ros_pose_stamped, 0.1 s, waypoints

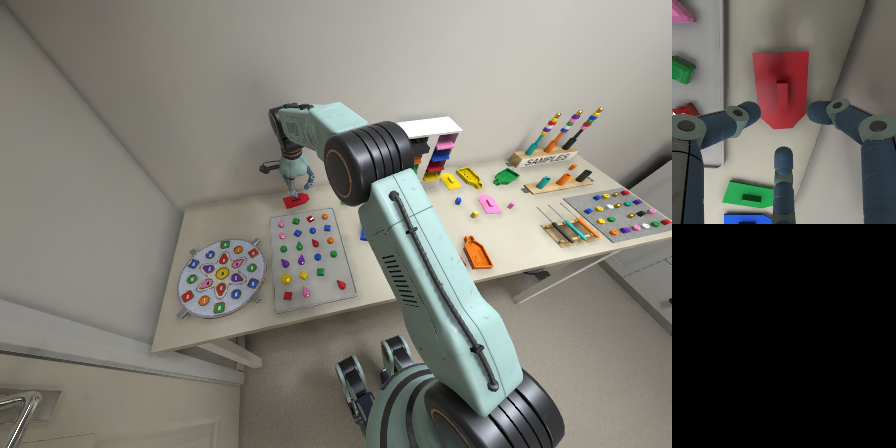R 639 94 62, 8 1 -100, 87 -48 7, 46, tips 0 -31 147, 27 15 146, -27 15 147. Base. Camera 49 183 612, 57 -22 -79, -37 -93 0
pose: {position: {x: 0.6385, y: 0.0936, z: 0.0618}, orientation: {x: 0.861, y: 0.507, z: 0.037, w: 0.016}}
gripper: {position: 0.0461}
thumb: {thumb_x: 0.0000, thumb_y: -0.0309, thumb_z: 0.1465}
index: {index_x: 0.0272, index_y: 0.0153, index_z: 0.1463}
middle: {middle_x: -0.0271, middle_y: 0.0153, middle_z: 0.1466}
base: {forward: 0.0000, left: 0.0000, turn_left: 0.000}

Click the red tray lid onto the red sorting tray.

pose: {position: {x: 0.6416, y: 0.0935, z: 0.0524}, orientation: {x: 0.860, y: 0.508, z: 0.041, w: 0.018}}
thumb: {thumb_x: 0.0000, thumb_y: -0.0308, thumb_z: 0.1467}
index: {index_x: 0.0273, index_y: 0.0153, index_z: 0.1463}
middle: {middle_x: -0.0266, middle_y: 0.0151, middle_z: 0.1467}
base: {forward: 0.0001, left: 0.0003, turn_left: 0.000}
